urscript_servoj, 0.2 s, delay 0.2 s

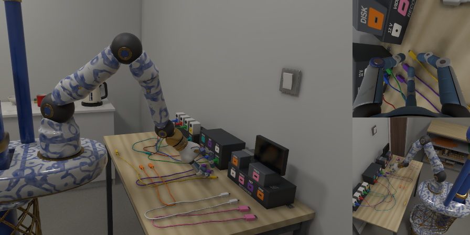R joints 40 45 25 122 12 -29 150, 594 -154 44, 69 -15 -70, -69 13 -71, 31, tips 0 -23 146, 20 12 146, -21 12 147. Torso joints 513. Base. Camera 59 -1050 547, 38 88 -27, 92 -39 4
servoj([0.6901, 0.7846, 0.4337, 2.1243, 0.2032, -0.5085, 2.6211])
rq_move(200)
set_thumb([0.000, -0.023, 0.146])
set_index([0.020, 0.012, 0.146])
set_middle([-0.021, 0.012, 0.147])
set_torso([0.513])
set_base([0.000, 0.000, 0.0000])

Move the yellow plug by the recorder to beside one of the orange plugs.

servoj([0.6412, 0.8763, 0.4090, 2.0188, 0.2342, -0.5064, 2.5948])
rq_move(199)
set_thumb([0.000, -0.023, 0.147])
set_index([0.020, 0.012, 0.147])
